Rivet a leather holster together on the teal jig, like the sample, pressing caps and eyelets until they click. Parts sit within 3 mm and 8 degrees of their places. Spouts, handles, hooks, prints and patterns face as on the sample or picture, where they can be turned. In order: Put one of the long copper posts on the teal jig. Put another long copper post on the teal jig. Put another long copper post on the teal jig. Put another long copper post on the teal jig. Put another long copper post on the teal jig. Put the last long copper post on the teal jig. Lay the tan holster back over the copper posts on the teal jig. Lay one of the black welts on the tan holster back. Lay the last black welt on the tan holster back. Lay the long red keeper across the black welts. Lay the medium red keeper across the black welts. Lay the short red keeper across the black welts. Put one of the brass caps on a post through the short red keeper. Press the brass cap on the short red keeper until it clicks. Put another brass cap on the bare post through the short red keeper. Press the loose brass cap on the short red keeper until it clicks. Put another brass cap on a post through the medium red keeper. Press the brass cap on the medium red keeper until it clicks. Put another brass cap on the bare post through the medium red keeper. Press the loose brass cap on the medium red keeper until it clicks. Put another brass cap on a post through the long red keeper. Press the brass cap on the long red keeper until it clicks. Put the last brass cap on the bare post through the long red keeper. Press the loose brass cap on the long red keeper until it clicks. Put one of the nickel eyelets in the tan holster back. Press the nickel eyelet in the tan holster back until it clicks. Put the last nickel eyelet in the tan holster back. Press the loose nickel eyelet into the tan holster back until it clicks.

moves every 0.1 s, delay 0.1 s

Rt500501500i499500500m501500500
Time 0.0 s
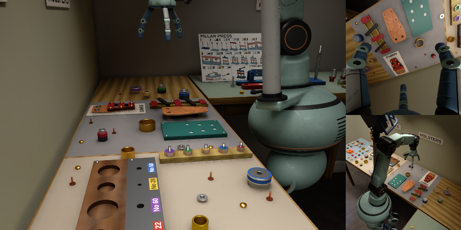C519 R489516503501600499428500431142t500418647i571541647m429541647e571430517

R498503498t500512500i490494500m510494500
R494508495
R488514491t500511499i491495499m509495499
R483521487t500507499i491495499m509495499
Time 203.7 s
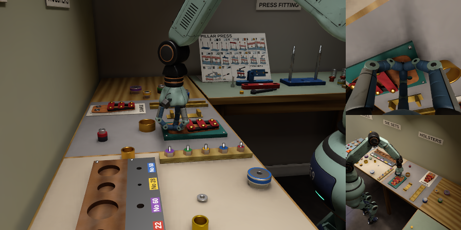C519 R498589466500600499430500571000t500492632i507504632m493504632e545460435

R500515499t500506496i491495494m509495494
R500518500t500512491i484491486m516491486
R500517500t500516488i479488480m521488480
Rt500514490i480489483m519489483
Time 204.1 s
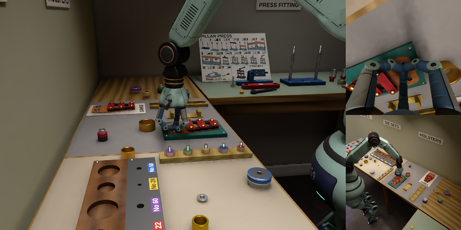C519 R498590466499600500430500571000t500494629i506503630m494503629e545461436

R501507500t500507495i488493490m512493490
R501499500t500493501i503502499m497502499
R501495500t500483504i514508503m486508503
R501492500t500482505i515509503m485509504
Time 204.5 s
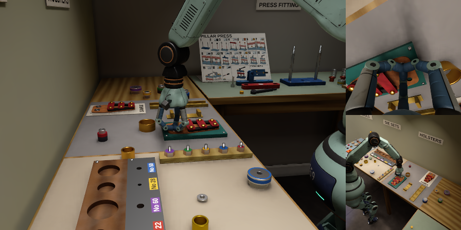C519 R498589466500600499430501571000t500491629i507504630m493504629e545460435

R501494500t500488502
R500498500m494504501
Rt500499499
hold
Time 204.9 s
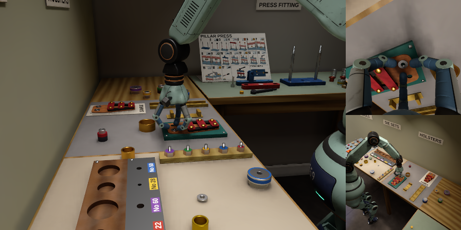C519 R498587466500600499430501571031t500476632i521512633m480512633e546459435

R500499500
R500494499
R501487496
R503482484
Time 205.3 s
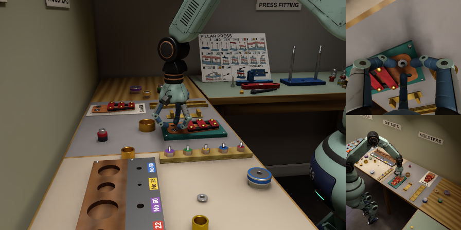C519 R498584465500600499430501571033t500475632i521512633m479512632e547457434

R505481471
R507486459
R508493451500500500500
R508497448
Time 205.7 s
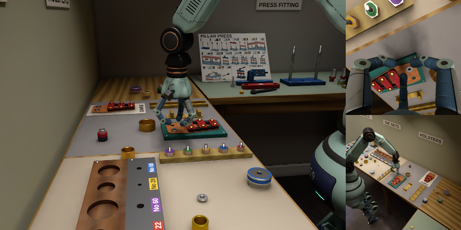C519 R501578449500600500430500571033t500475632i521512633m479512632e552449424

R509499447
R509500448
R509501449
R509501449
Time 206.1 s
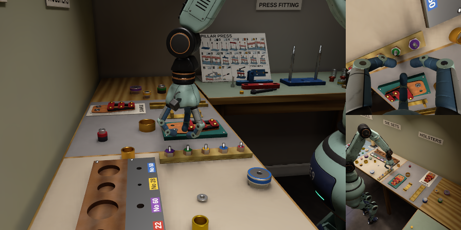C519 R505578426500600500430500571033t500475632i521512633m479512632e554444413

R509500448
R509500448
R509501448
R508502448
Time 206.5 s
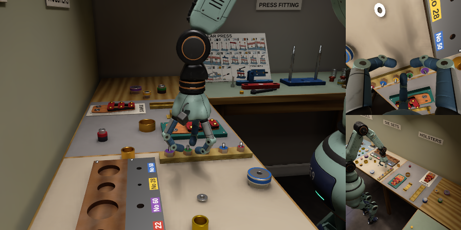C519 R510578403500600500430500572033t500475632i521512633m479512632e556442403

R508504449
R508512454
R507521460
R503525475
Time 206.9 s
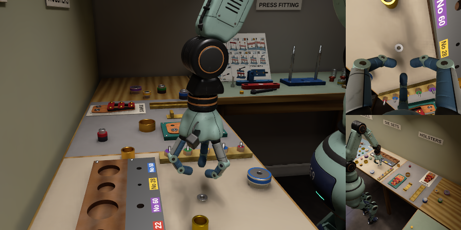C519 R513584382500600501430500572033t500475632i521512633m479512632e554445394

R501523488
R501514497
R501506500
hold
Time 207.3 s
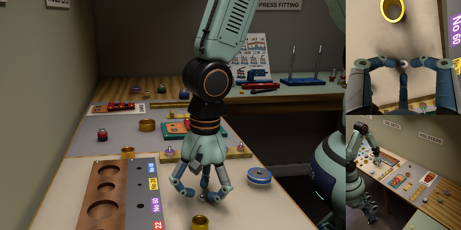C519 R514590379500600500430500572033t500475632i521512633m479512632e549449391

hold
hold
R500503500t500502500i498499499m501499500
R500505500t500504498i495498497m504497498
R499507500t500502500i498499500m501499500
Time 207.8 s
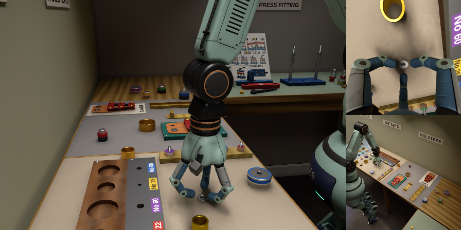C519 R514591379500600500430500572031t500476632i521511632m479512632e548450391

R499507500t500503499i496498498m504498498
R500505500t500501501i500500501m501500501
Rt500501499i498499499m503499499
R500501500t500499500i501501501m499501501
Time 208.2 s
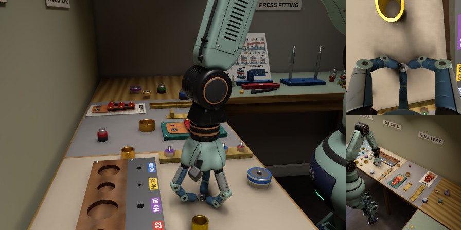C519 R514594379500600500430500572025t500479632i517510631m482510631e546451391

Rt500501499i498499499m502498499
Rt500504501i497498501m502498501
Rm503498501
Rt500504501i497498501m503498501
Rt500500499i499500500m501499500
